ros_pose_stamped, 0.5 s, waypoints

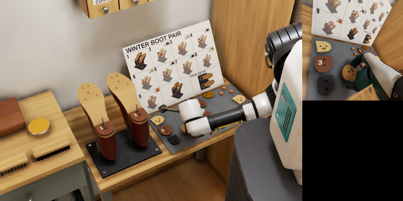R 207 -473 779, 0 0 -100, -26 -97 0, 51, tips 15 14 124, 23 80 125, 6 80 125, -10 41 59, -22 41 54. Base. Camera 368 581 1912, -1 -73 -68, -100 6 -4
pose: {position: {x: 0.2075, y: -0.4730, z: 0.7788}, orientation: {x: 0.991, y: -0.131, z: -0.003, w: 0.000}}
gripper: {position: 0.0511}
thumb: {thumb_x: 0.0152, thumb_y: 0.0136, thumb_z: 0.1244}
index: {index_x: 0.0234, index_y: 0.0797, index_z: 0.1252}
middle: {middle_x: 0.0063, middle_y: 0.0799, middle_z: 0.1250}
ring: {ring_x: -0.0103, ring_y: 0.0409, ring_z: 0.0591}
little: {little_x: -0.0219, little_y: 0.0406, little_z: 0.0537}
base: {forward: 0.0000, left: 0.0000, turn_left: 0.000}

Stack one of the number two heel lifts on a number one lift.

pose: {position: {x: 0.2353, y: -0.4291, z: 0.8549}, orientation: {x: 0.993, y: 0.118, z: -0.002, w: -0.001}}
gripper: {position: 0.0363}
thumb: {thumb_x: 0.0153, thumb_y: 0.0199, thumb_z: 0.1238}
index: {index_x: 0.0239, index_y: 0.0771, index_z: 0.1245}
middle: {middle_x: 0.0063, middle_y: 0.0764, middle_z: 0.1245}
ring: {ring_x: -0.0105, ring_y: 0.0412, ring_z: 0.0591}
little: {little_x: -0.0215, little_y: 0.0406, little_z: 0.0539}
base: {forward: 0.0000, left: 0.0000, turn_left: 0.001}
